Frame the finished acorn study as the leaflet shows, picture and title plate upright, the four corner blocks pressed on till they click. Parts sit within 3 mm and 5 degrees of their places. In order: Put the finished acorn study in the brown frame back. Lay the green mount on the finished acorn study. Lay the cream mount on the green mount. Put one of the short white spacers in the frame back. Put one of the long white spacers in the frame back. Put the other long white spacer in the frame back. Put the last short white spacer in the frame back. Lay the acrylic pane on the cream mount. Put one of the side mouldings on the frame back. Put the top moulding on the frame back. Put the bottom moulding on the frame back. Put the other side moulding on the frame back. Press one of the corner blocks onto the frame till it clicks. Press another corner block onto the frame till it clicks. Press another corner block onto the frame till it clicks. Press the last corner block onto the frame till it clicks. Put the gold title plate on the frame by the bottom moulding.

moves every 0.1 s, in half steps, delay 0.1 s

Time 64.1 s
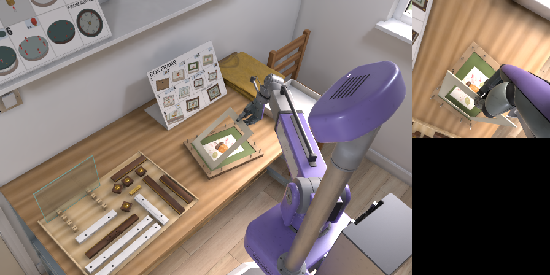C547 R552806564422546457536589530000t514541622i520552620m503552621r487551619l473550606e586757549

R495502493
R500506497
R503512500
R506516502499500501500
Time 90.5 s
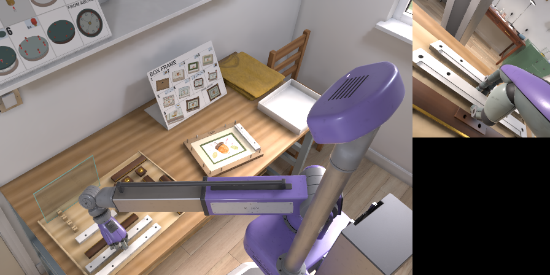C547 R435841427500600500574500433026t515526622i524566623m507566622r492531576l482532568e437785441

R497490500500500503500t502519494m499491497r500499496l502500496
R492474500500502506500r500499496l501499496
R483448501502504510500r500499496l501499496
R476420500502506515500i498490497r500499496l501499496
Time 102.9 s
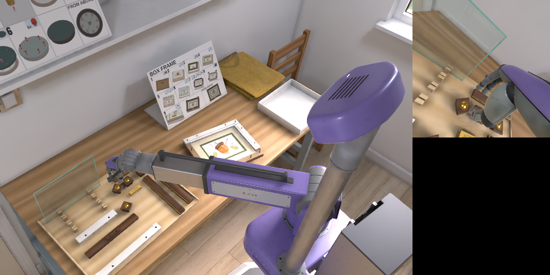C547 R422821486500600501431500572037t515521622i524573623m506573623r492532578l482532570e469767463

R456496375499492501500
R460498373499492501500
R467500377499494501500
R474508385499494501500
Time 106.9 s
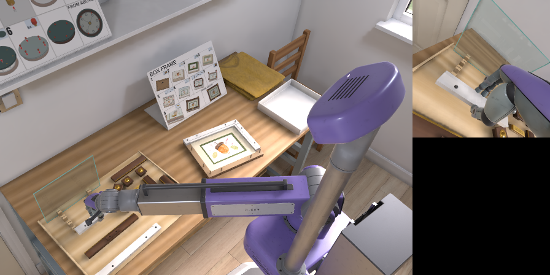C547 R411824449500600500430500571014t516533620i523560622m506562621r492529569l484530560e459771429

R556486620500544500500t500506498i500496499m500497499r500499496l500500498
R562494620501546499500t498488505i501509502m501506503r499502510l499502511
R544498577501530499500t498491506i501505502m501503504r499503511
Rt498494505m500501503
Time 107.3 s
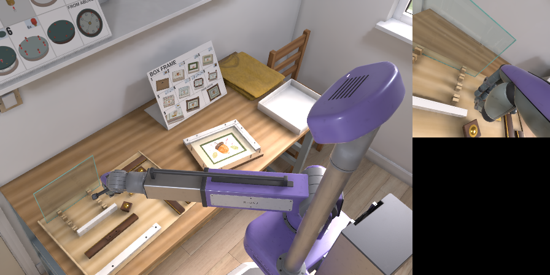C547 R422821472500600499454500589006t516538619i523558622m506561621r492529572l483530564e463767444

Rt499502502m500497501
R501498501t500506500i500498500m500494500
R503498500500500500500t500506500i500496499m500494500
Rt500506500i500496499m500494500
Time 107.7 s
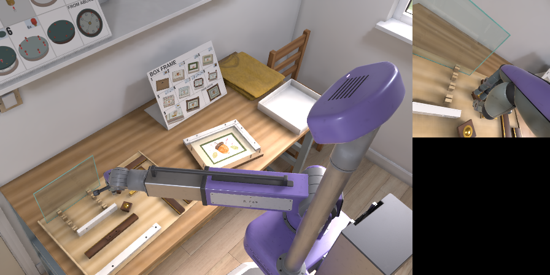C547 R423821473500600500455500590005t515538622i524559622m506557623r491532578l482532570e464767446

R501498499t499500500i500499500m500499500
R494498489500494500500t500493500i500505501m500507500
R481498473500486500500t500489500i500508502m500511500
R464498447500474500500t500489500i500508501m500511500
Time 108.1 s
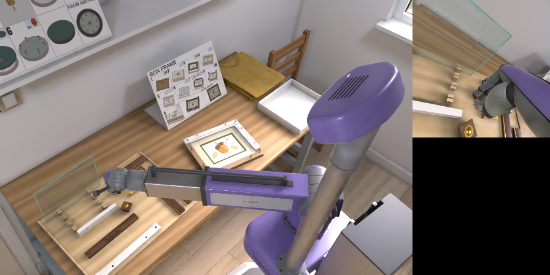C547 R422821471500600500453500588006t515537622i524559622m506558623r491532578l482532570e463767445

R450498421501464501500
R450506412501460501500i500503500
R456516418501464501500i500501500
R471528445499476501500
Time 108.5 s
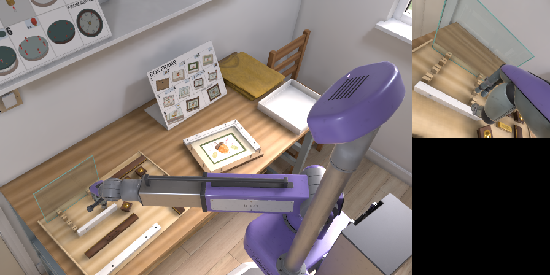C547 R412822456500600501433499575023t515529622i524566623m506567623r491532578l482532570e459768437

R487536475499488501500
R501530496
R503512500
hold
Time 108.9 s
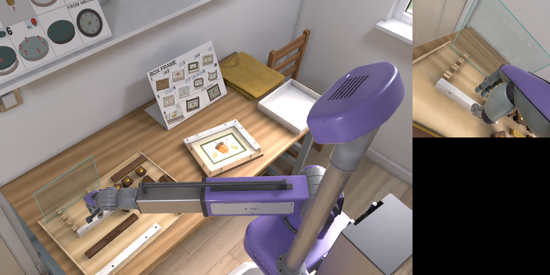C547 R410828451500600501428499569023t515528622i524566623m506567623r491532578l482532570e457773433

hold
R501510501
R501524501
R501530501
R503528500
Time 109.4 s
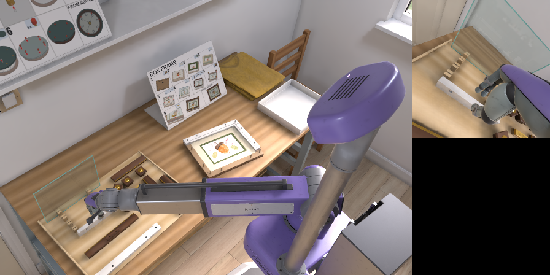C547 R410831451500600500428499569023t515528622i524566623m506567623r491532578l482532570e457776433

R503524500
R503520500
R501512501
hold
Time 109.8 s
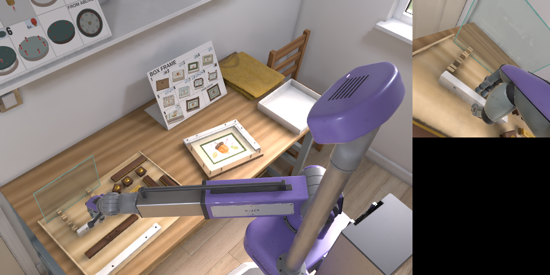C547 R410837451500600500428499569023t515528622i524566623m506567623r491532578l482532570e457781433

hold
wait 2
Rt500503500i500497500m500497500
Rt500506500i500494499m500494500
Ri500494499
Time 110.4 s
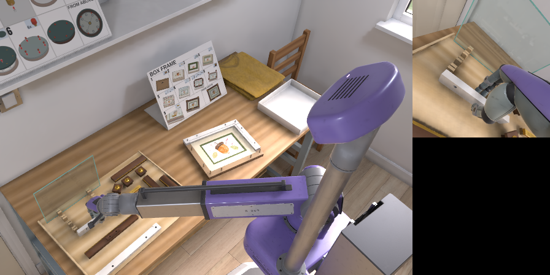C547 R410837451500600500428499569020t515530622i524565623m506565623r491532578l482532570e457781433

Rt500505500i500495499m500494500
Rt500505500m500494500
Rt500501499i500502500m500498499
Rt501507497i499500500m500497498r500499498
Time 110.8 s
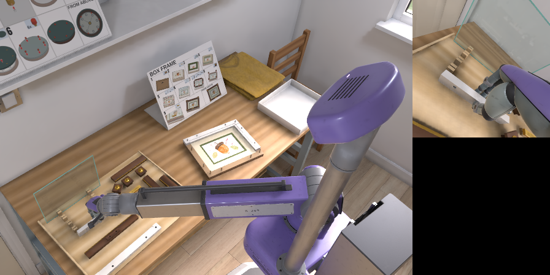C547 R410837451500600500428499569012t515533623i524560622m507560624r491532578l482532570e457781433

Rt502513494i499497499m499494496r500499496l501500497
Rt502516494i499494499m499492496l501499496
R501498499504500504500t501513495i499493498r500499496l502499496
R500498497510500509500m500491496r500499496l502499496
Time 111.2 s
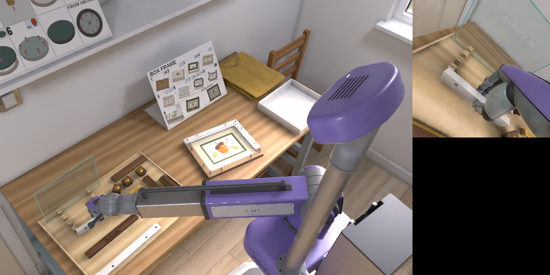C547 R410837451499600501428499569010t515536621i523562623m506560623r491531575l483531567e457781433

R500498494518500516500r500499496l501500496
R500498492521500521500r500499496l501499496
R502500489526498525500m499492497r500499496l501499496
R502500486527498527500r500499496
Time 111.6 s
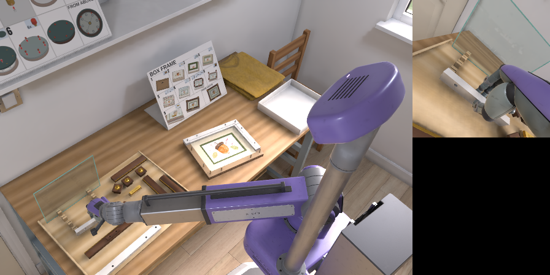C547 R409837450488598513429482568010t515535621i523561622m507560623r492529571l484530562e461785428

R506502484526498528500
R507502483526498528500r500499496l500501499
R512504481526498528500
R512502481523500526500r500500496l500501499
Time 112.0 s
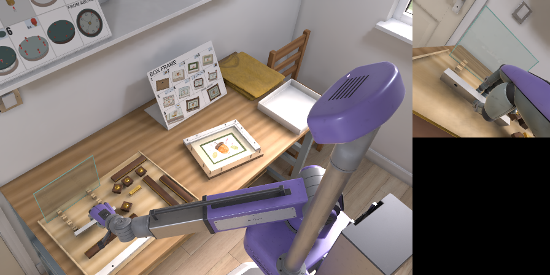C547 R409837447469590530434457561010t515535621i523561622m506560623r492528568l484530558e469794420

R510496485515500519500
R508492491509500514500
R504492496r500500497
hold
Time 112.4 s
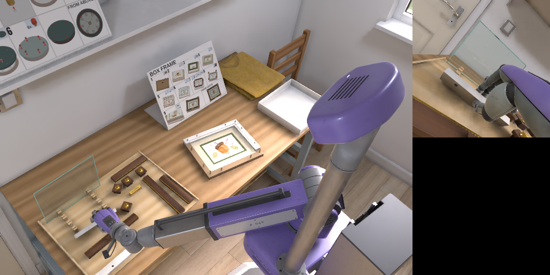C547 R410836445458582539440443556010t515535621i523561622m506560623r492528566l483531557e474801415

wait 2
R501500501
R501504501t500513496
R501506501
R501506501
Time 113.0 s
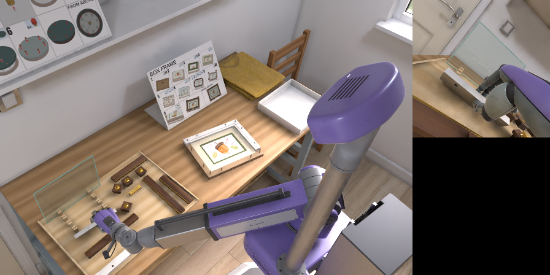C547 R410837445458582539440443556010t515535621i523561622m506560623r492528565l483531557e474802415

R503506500
R501498501
hold
hold
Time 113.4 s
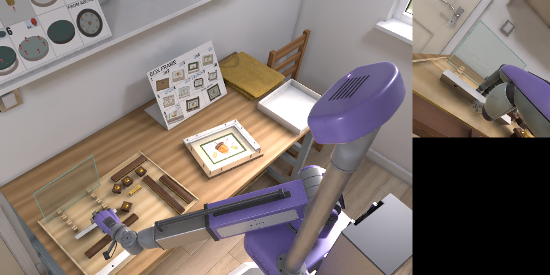C547 R410838445458582539440443556010t515535622i523561622m506560623r492528565l483531557e474802414

hold
hold
hold
R503498500t500512495
Rt500506498i500497500m500496499r500500499l500501500
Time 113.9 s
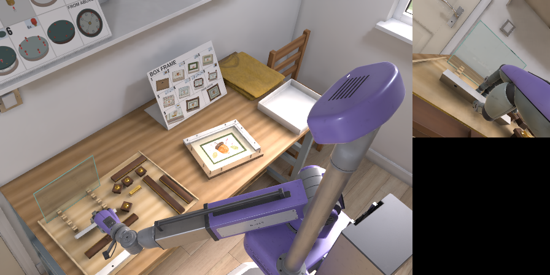C547 R410838445458582539440443556010t514535622i523561622m506560623r492528565l483531557e474802415

Rt501500500i500501500m500501500r500500501l501500500
Rt500499500i500501500r500500501l500499500
Ri500501500r499500500l500499500
Rt500499500i500503500m500501500r500500499
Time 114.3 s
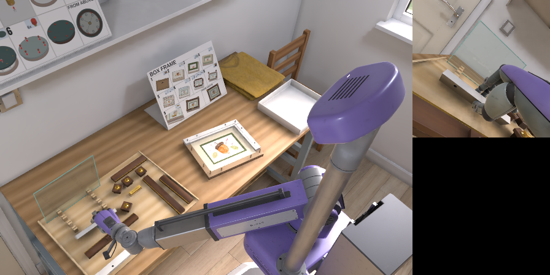C547 R410838445458582539440443556013t515534622i523562623m506561623r492528566l483530557e474802415

Rt500499500i500502500m500502500
Rt500494500i500506500m500506500r500500501l500500502
Rt500492500i500507500m500507500r500501506l500501505
Rl500501510
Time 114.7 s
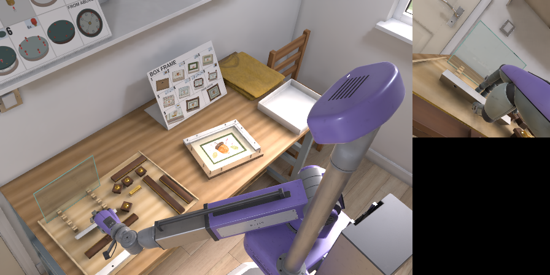C547 R410838445458582539440443556020t514530622i523566623m506565623r492528566l483530557e474802415

Rr500500505
Ri501500500r499500504l500500506
Rt501500500i500499500r499501503l500500504
Rr499501502
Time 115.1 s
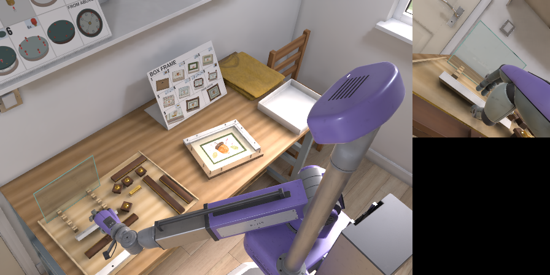C547 R410838445458582539440443556030t514525622i524570623m506569623r492529574l483531566e474802415

Ri500499500r500501502l500501502
R504492498r500501502l500501502
R509482492l500501502
R514474491r500501501l500501502
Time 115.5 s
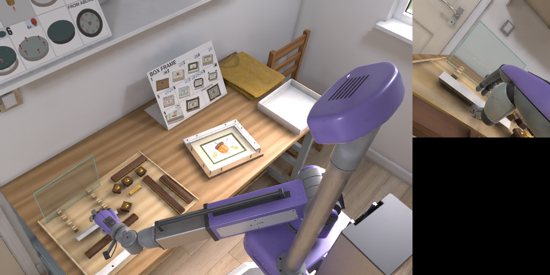C547 R411837445458582539440443556029t515525622i524569623m506569623r491530577l482531569e474802414

R515468489l500501502
R512458492
R507450495
R501450499
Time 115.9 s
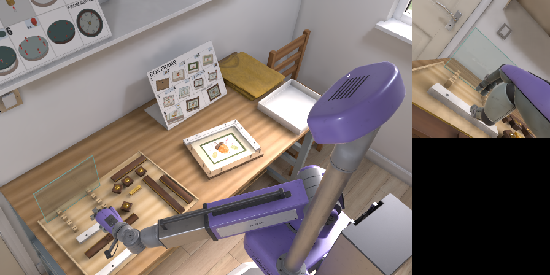C547 R413830443458582539440443556029t515525622i524569623m506569623r492531578l482532570e477796413

R500456500
R501470501
R503486500
hold
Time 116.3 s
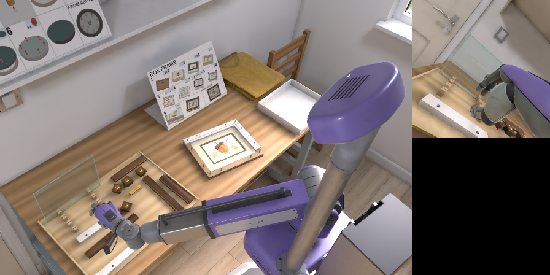C547 R413823443458582539440443556029t515525622i524569623m506569623r492531578l482532570e477789413

hold
R503498500
R514496491494500495500t500497500i500504500m500504500
R529494480488500487500t500496500
R548492468477498477500
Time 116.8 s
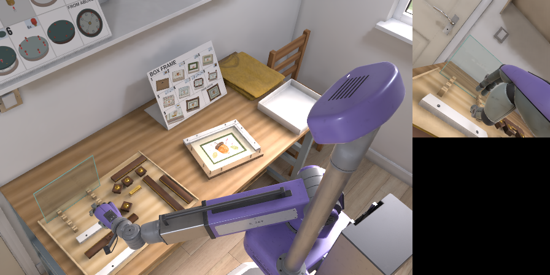C547 R414822442459583538439444557030t515525622i524570623m506570623r492531578l482532570e478788412

R565492454471498469500
R580492443465500464500
R590494435464500462500
R588500437465500464500
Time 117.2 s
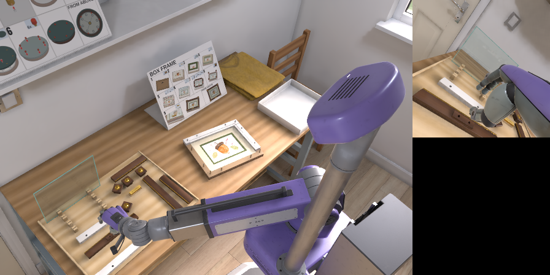C547 R427822432476595521430468564037t515521622i524573623m506573623r492531578l482532570e485777410

R580508443471498466500
R556526461479498476500
R531542480488500487500
R512546492
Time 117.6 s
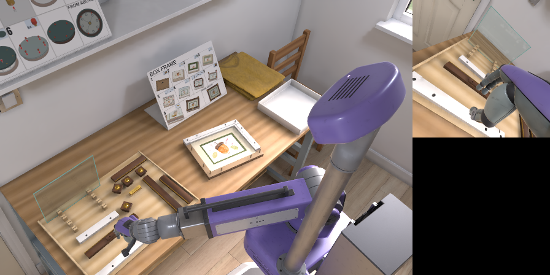C547 R443824420497600502426496567037t515521622i524573623m506573623r492531578l482532570e492770407

R504536498
R501520501499500499500
hold
hold
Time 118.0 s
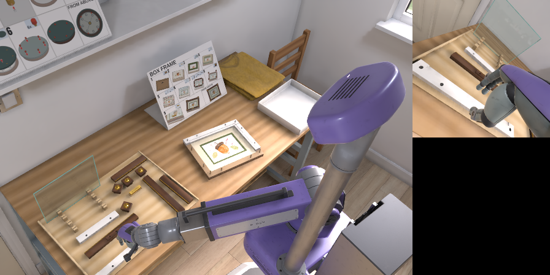C547 R444832419499600500426500567037t515521622i524573623m506573623r492531578l482532570e492775407

hold
R501510501
R501524501
R501532501
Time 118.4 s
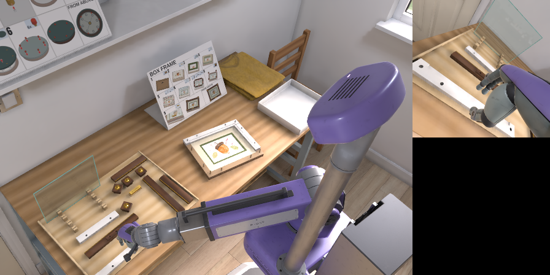C547 R444833419500600500426500567037t515521622i524573623m506573623r492531578l482532570e492776407

R501530501
R501526501
R501520501
hold
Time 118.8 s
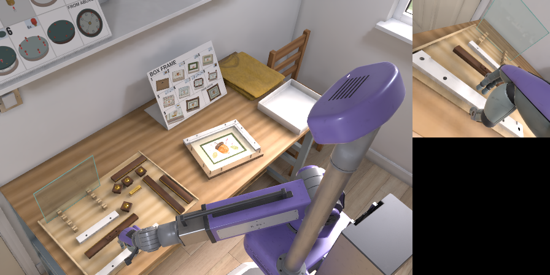C547 R444839419500600500426500567037t515521622i524573623m506573623r492531578l482532570e492781407

R503504500
hold
hold
Rm500500499
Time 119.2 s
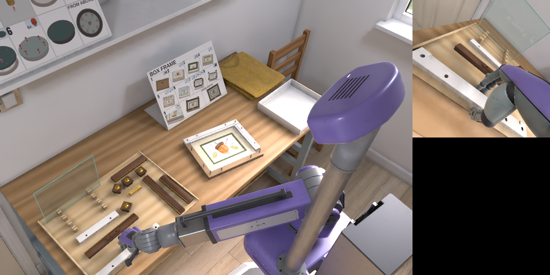C547 R445841419500600500426500567037t515521622i524573623m506574623r492531578l482532570e492783407

Rt500505500i500497500m500495500
Rt500506500i500496500m500494500
Rt500502500i500496500m500495500
Rt500499499i500496500m500494499
Ri500496500m500500499
Rt500499500i500496500
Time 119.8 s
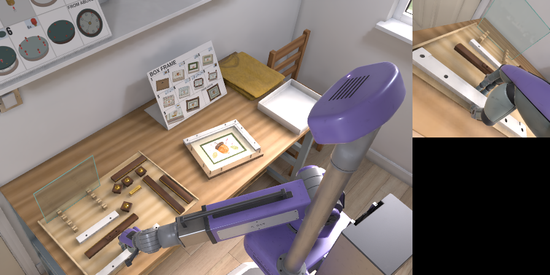C547 R445841419500600500426500567030t515524622i524569623m506568623r492531578l482532570e492783407

R501498501i500495500m500501500
Rt500504500i500499500m500498500
Rt501511498i499496499m500494499r500499496l501500498
Rt502518495i499493498m500491497l502499496
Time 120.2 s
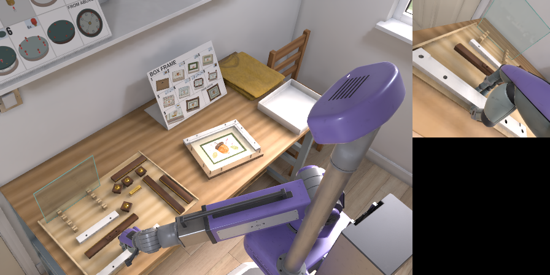C547 R444841419500600500426500567029t515523622i524566623m506568623r492531578l482532570e492783407

R501488501i499491497r500499496
R501468501t501518494i499489497m499490497r500499496l502499496
R501442501r500499496l501499496
R500420500r500499496l501499496
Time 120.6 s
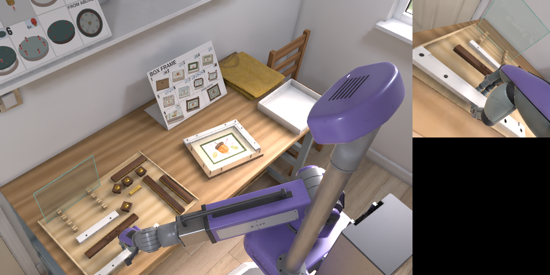C547 R445838419500600500426500567025t515526622i524566623m506566622r492530575l483531566e492781407

R501416501i498490498m500491497r500499496l501499496
R501432501t502518495r500499496l501500497
R501458501r500499496l501500497
R500480500r500499496
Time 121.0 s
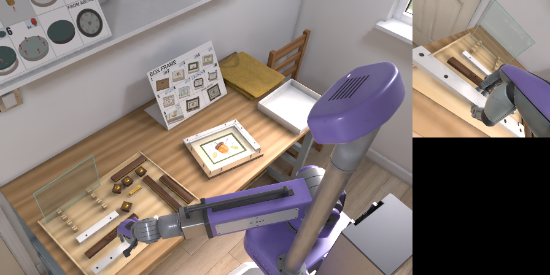C547 R445823419500600500426500567025t515525622i524565623m506566623r492529570l484530561e493768408

hold
R501498501r500500496l500501499
hold
hold
B498505500
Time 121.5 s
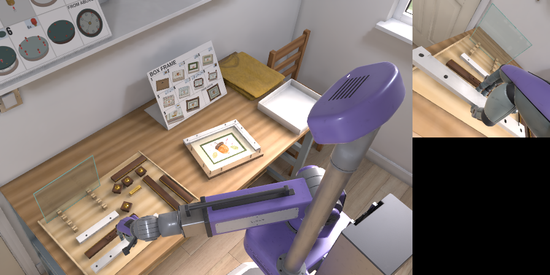C547 R444821419500600500426500567025t515525622i524565623m506566623r492528566l483531557e493766408

Rr500500497l500501500 B493514500
B489523500
B485531500
B482538501
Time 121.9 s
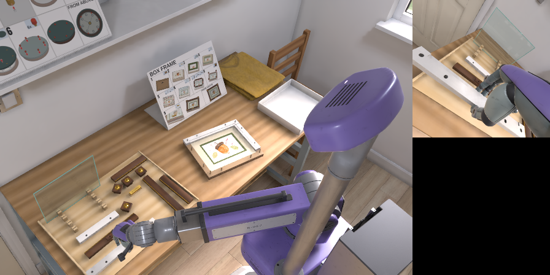C547 R441821413500600500426500567025t515525622i524565623m506566623r492528564l483531557e490766402

B479544501
B477546500
B477548500
B478546501
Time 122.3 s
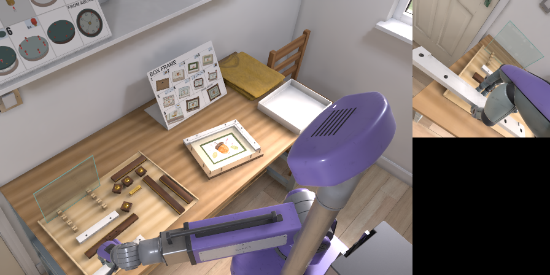C547 R431821394500600500426500567025t515525622i524565623m506566623r492528564l483532557e480766384

B480543501
B482537500
B485530500
B489523500
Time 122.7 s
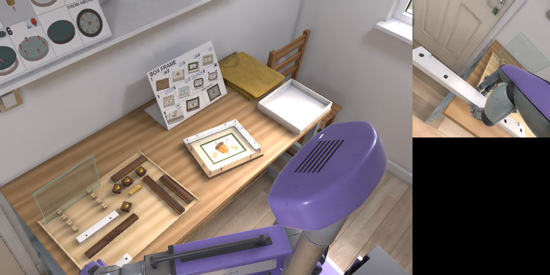C547 R422821376500600500426500567025t515525622i524565623m506566623r492528564l483532557e471766366

B494513500
hold
hold
hold
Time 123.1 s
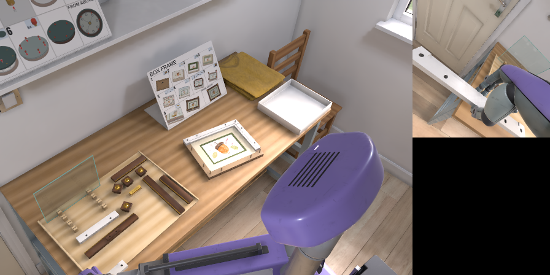C547 R420821372500600500426500567025t515525622i524565623m506566623r492528564l483532557e468766360

hold
R498498520
R498498544500502500500
R497498575
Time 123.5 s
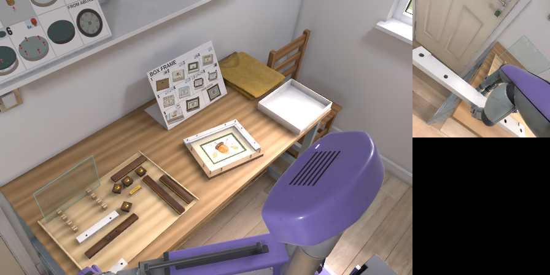C547 R419821374500600500426500567025t515525622i524565623m506565623r492528564l483532557e467766361

R497498599500504500500
R501498622500506500500
R506498631
R513498635501506501500
